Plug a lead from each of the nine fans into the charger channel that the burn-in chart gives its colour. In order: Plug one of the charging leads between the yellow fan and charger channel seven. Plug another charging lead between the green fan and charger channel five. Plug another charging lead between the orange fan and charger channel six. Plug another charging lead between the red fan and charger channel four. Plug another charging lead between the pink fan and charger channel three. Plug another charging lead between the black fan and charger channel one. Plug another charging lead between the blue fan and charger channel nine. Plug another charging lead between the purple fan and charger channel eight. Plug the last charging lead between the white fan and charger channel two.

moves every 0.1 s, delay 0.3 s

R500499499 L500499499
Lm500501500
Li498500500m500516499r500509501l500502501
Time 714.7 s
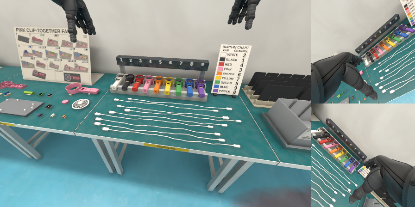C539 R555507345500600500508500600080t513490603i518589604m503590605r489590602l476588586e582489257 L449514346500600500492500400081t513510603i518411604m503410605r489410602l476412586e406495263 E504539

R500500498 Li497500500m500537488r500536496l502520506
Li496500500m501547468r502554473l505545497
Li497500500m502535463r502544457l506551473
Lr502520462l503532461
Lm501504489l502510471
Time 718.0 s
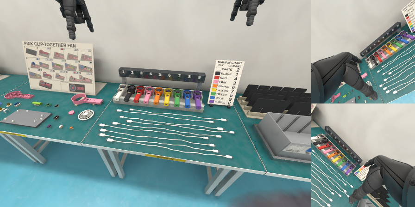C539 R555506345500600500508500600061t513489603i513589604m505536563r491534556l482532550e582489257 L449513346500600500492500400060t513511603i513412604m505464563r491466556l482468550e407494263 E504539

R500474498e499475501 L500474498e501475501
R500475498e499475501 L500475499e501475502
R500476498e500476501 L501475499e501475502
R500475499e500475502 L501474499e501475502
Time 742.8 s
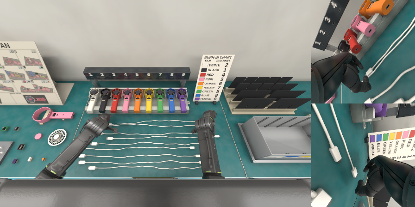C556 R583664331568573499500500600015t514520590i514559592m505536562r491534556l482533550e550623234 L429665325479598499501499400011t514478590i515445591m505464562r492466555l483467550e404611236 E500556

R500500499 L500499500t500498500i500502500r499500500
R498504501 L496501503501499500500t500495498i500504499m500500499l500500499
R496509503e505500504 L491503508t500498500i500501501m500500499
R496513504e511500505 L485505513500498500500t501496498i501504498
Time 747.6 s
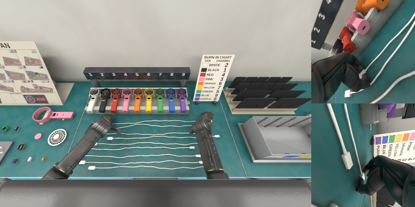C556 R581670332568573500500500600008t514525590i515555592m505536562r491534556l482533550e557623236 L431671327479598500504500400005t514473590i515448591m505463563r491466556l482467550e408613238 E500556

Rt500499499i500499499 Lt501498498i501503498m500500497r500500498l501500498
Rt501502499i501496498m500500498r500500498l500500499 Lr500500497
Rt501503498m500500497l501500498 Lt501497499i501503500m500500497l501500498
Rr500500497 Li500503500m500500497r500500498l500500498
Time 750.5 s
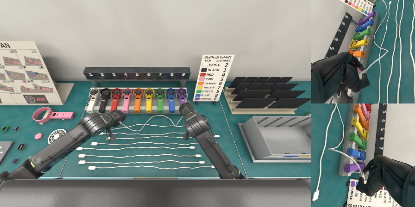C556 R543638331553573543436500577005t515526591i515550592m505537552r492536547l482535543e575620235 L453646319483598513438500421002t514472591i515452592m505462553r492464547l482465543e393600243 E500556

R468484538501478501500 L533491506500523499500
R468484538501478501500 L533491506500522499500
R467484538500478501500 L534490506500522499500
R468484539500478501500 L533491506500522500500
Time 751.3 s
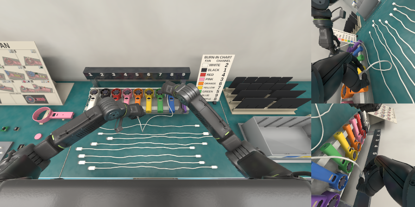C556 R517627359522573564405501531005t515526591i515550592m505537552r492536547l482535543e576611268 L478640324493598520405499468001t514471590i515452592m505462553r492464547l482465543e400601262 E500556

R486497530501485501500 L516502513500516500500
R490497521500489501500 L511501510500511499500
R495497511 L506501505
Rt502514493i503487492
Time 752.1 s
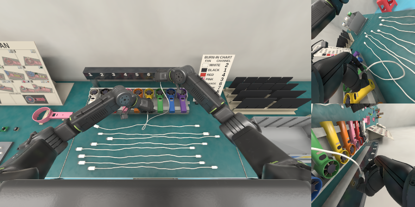C556 R506626377501574568400501500005t515526591i515550592m505537552r492536547l482535543e571598288 L489641331501598521400501500001t514471590i515452592m505462553r492464547l482465543e410600276 E500556

Rt501508497 Lt502493497
hold
L499500499
hold
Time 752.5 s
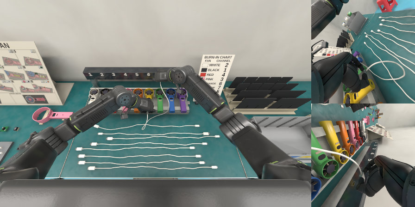C556 R506625377500573568400500500005t515526590i515550592m505537552r492536547l482535543e570598288 L489641331501598521400501500002t515472590i515452591m505462553r492464547l482465543e410600276 E500556

hold
hold
R500504501499500500500 L501506499499501500500
R501510502 L501513500
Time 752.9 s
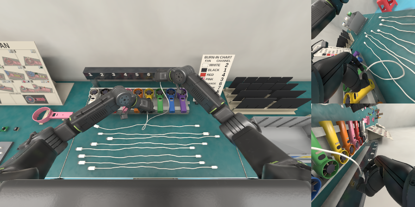C556 R506625377500573568400500500005t515526590i515550592m505537552r492536547l482535543e570598288 L489641331501598521400501500002t515472590i515452591m505462553r492464547l482465543e410600276 E500556

R501518505498499500500 L501523501498501500500
R501522506497498501500 L501529502497501499500
R501519508 L502533502496502499500
R501513508498499501500i502492496 L501533502496502499500t501491496i502508495
R501506507499500500500i501493496 L501526503t501489495i502509494
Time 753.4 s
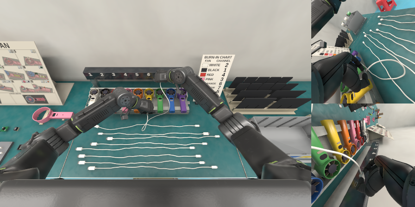C556 R506629378500574567400500499005t515526590i515550592m505537552r492536547l482535543e569598289 L489645332501598519400501501002t515472590i515452591m505462553r492464547l482465543e411601276 E500556

R500502505 L501518505498500499500t501488494i502511493
Ri501493496 L501509506t501489495i501510494
R500499500 L500504506t501493497i501507496
hold
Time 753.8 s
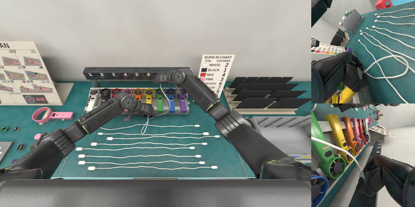C556 R506635381498576565400499498005t515526590i515550592m505537552r492536547l482535543e566597290 L489656333502599514400502503002t515472590i516452591m505462553r492464547l482465543e415603276 E500556

hold
hold
R500499499
hold
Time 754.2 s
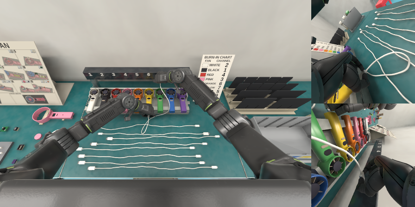C556 R506635382498576565400499498005t515526590i515550592m505537552r492536547l482535543e565596291 L489659335503599513400503503002t515472591i516452591m505462553r492464547l482465543e418603277 E500556

hold
L501499500502500500500
R500499500 L501498501503499500500
R500499503501499499500 L500498504503499500500
R500499506 L500499506
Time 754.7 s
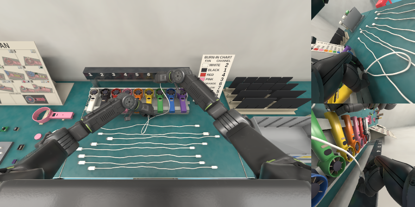C556 R506635382498576565400499498005t515526590i515550592m505537552r492536547l482535543e565596291 L489659335503599514400503503003t515472591i516452591m505462553r492464547l482465543e418603277 E500556

L500499506
Lt500492496
Rt500509496i502491496 Lt500490496i501509495
Rt500511495i502490495 L500500502t500488495i502510494
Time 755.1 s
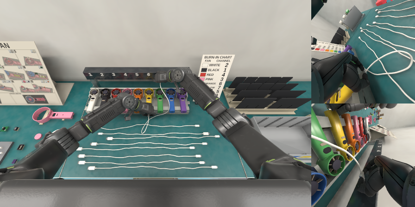C556 R506635384498576565400500497005t515526590i515550592m505537552r492536547l482535543e564596292 L489659337503599516400503502003t516472591i516452591m505462553r492464547l482465543e418603277 E500556

Rt500513494i502489494 Lt500487494i502512493
Rt500514494i502487493 Lt500485492i501513491
Rt501516492i503486491 Lt501484491i498514490
Ri503485491
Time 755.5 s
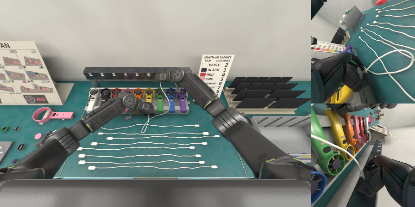C556 R506635384498576566400500497005t515526590i516550592m505537552r492536547l482535543e564595293 L489659338503599516400503502002t516472591i520452592m505462553r492464547l482465543e418603278 E500556

R500499501
R500500503500498499500 L499500504
R500500504500496499500 L498500506500501500500
R500500505
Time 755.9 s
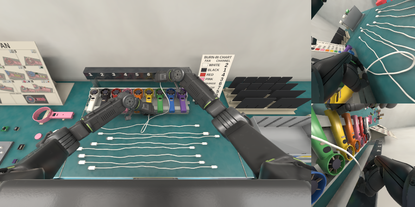C556 R506635384498575566400500497005t515526590i515550592m505537552r492536547l482535543e564595293 L490659337503599516400503502002t515472591i516451592m505462553r492464547l482465543e418603278 E500556

hold
hold
hold
hold
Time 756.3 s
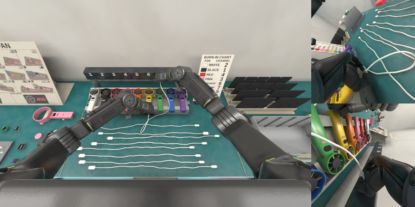C556 R506635386496575565400501494005t516526590i516550592m505537552r492536547l482535543e563594295 L489659338503599516400503503002t516472591i516451592m505462553r492464547l482465543e418603279 E500556

hold
hold
hold
L499500500
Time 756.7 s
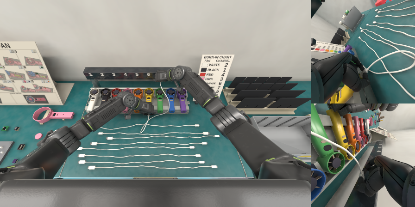C556 R506635386496576565400501494005t516526590i516550591m505537552r492536547l482535543e562594295 L489659339503599516400503503002t517471590i516451592m505462553r492464547l482465543e419603279 E500556

L499500497
L499500494
L499500492
Lt499490495i502512492
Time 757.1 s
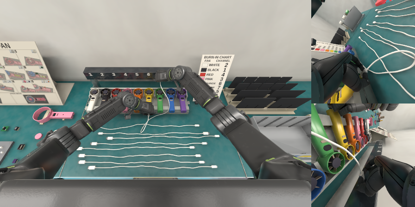C556 R506635386496576565400501494005t516526590i516550591m505537552r492536547l482535543e562594295 L489659338503599517400503503002t516471590i516451592m505462553r492464547l482465543e418603279 E500556

Lt499494498i502508495
Li501508495
hold
hold
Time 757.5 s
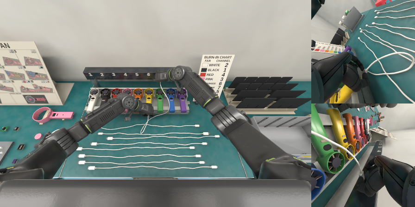C556 R506635385496576565400501494004t517526590i516550591m505537552r492536547l482535543e563594294 L489659336503599516400503503002t516471590i517451592m505462553r492464547l482465543e417604277 E500556

R500500503500498499500t500518490i503484490
R500500504500497499500t500520489i503482488
L500500499
Rt500521488
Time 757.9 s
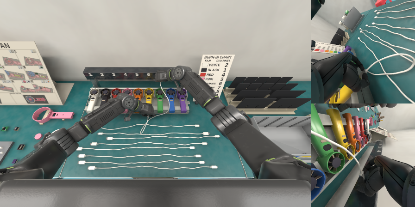C556 R506635385496576565400501494004t517526590i516550591m505537552r492536547l482535543e563594294 L489659336503599516400503503002t515472591i516452592m505462553r492464547l482465543e417604277 E500556

R500500504
hold
hold
R499500506500501499500
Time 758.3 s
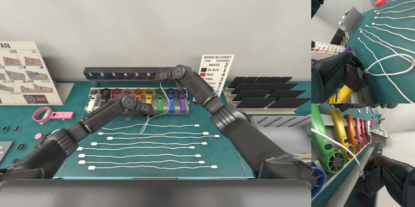C556 R506635386495576565400502491004t517526590i516550591m505537552r492536547l482535543e562593295 L489659336503599516400503503002t515472591i516452592m505462553r492464547l482465543e417604277 E500556

R499500508500501497500
hold
hold
hold
R500500502t500516492i503485491
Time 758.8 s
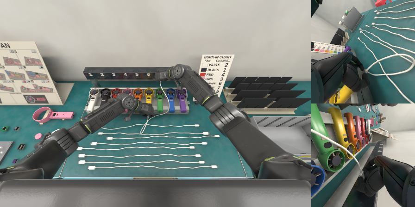C556 R506635387497576565400503492005t517526590i516550591m505537552r492536547l482535543e561592296 L489659336503599516400503503002t515472591i516452592m505462553r492464547l482465543e417604277 E500556

R500500501t500506498i501494498
R500500500t500499500i501500500
Rt500499500i500501500
R500500499t500498500i500502500
Rt499497500i499503500
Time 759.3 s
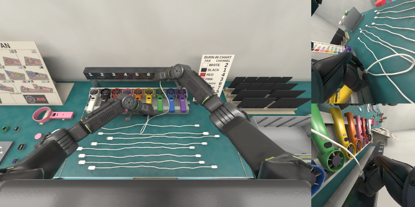C556 R506635387498576565400504492005t517526590i515550591m505537552r492536547l482535543e561592296 L489659336503599516400503503002t515472591i516452592m505462553r492464547l482465543e417604277 E500556

Rt499495500i499506500m500500502r500499501l500500501
Rt498496500m500499505l500500502
Rt498499500m500498506r500498505l500499503
Rm500499506r500499503l501498505
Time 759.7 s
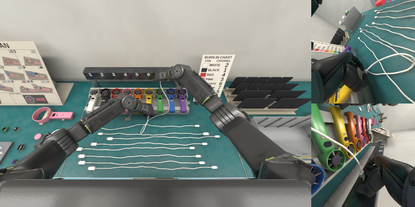C556 R506635386498576565400504492008t517524590i516552591m505537552r492536547l482535543e561592295 L489659335503599516400503503002t515472591i516452592m505462553r492464547l482465543e417604276 E500556

Rm500500505r500499506l501499503
Rl500500502 L501499500502497499500
Rl500500501 L501498501504490497500
Rr500500502l500500501 L501498501505488495500
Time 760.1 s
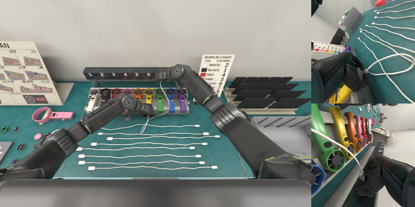C556 R506635386498576565400504492013t515521590i515557591m505536559r492534551l482534546e561592295 L489659335503599516400503503002t515472591i516452592m505462553r492464547l482465543e417604276 E500556

hold
Rm500500501l500500501
hold
Rl501499501
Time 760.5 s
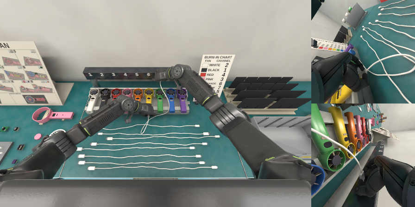C556 R506635386498576565400504492013t515521590i515557591m505536562r492534555l482534548e561592295 L489659336504598519400505496002t515472591i516452592m505462553r492464547l482465543e416605273 E500556

hold
hold
L499500500499499500500
L499500502498499500500
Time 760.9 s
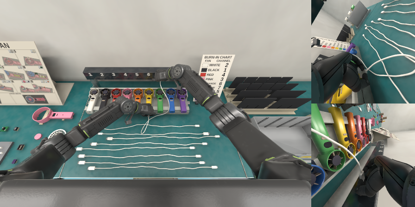C556 R506635386498576565400504492013t515521590i515557591m505536563r492534556l482534549e561592295 L489659336506598521401507492002t515472591i516452592m505462553r492464547l482465543e415605272 E500556

L499500506
L500499506
Lt501492497
L500499503t500490496i501510494
Lt500489495i502511493
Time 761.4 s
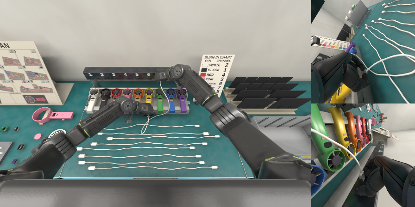C556 R506635386498576565400504492013t515521590i515557591m505536563r492534556l483533550e561592295 L489659337505598520401507491002t515472591i516452592m505462553r492464547l482465543e416605273 E500556

Lt500487494i503512492
Lt500486493i503514491
Lt500483490i504516488
L499499503500504500500t501480488i505519486
